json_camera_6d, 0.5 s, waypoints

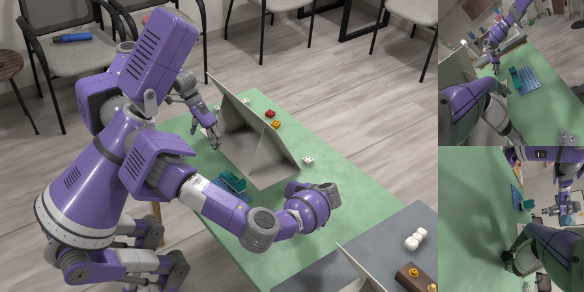R 274 177 1601, 24 19 95, -93 -24 29, 4, tips 15 33 124, 16 58 125, 7 45 62, -10 43 55. L -54 -26 1696, 0 76 65, -75 -43 51, 96, tips 15 12 123, 24 -105 124, 7 -106 125, -10 -40 66. Base. Camera 1913, -1 -76 -65
{"right": {"position": [0.274, 0.177, 1.601], "rotation": [-0.281, 0.952, -0.117, -0.928, -0.239, 0.285], "gripper": 0.004, "thumb": [0.015, 0.033, 0.124], "index": [0.016, 0.058, 0.125], "middle": [0.007, 0.045, 0.062], "ring": [-0.010, 0.043, 0.055]}, "left": {"position": [-0.054, -0.026, 1.696], "rotation": [-0.665, 0.487, -0.566, -0.747, -0.429, 0.508], "gripper": 0.096, "thumb": [0.015, 0.012, 0.123], "index": [0.024, -0.105, 0.124], "middle": [0.007, -0.106, 0.125], "ring": [-0.010, -0.040, 0.066]}, "base": [0.000, 0.000, 0.000]}

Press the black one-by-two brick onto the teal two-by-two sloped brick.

{"right": {"position": [0.275, 0.177, 1.599], "rotation": [-0.284, 0.952, -0.115, -0.926, -0.242, 0.289], "gripper": 0.004, "thumb": [0.015, 0.031, 0.124], "index": [0.016, 0.059, 0.125], "middle": [0.006, 0.045, 0.062], "ring": [-0.010, 0.043, 0.056]}, "left": {"position": [-0.054, -0.026, 1.696], "rotation": [-0.665, 0.487, -0.566, -0.747, -0.430, 0.508], "gripper": 0.096, "thumb": [0.015, 0.012, 0.123], "index": [0.024, -0.106, 0.125], "middle": [0.006, -0.105, 0.126], "ring": [-0.010, -0.040, 0.066]}, "base": [0.000, 0.000, 0.000]}
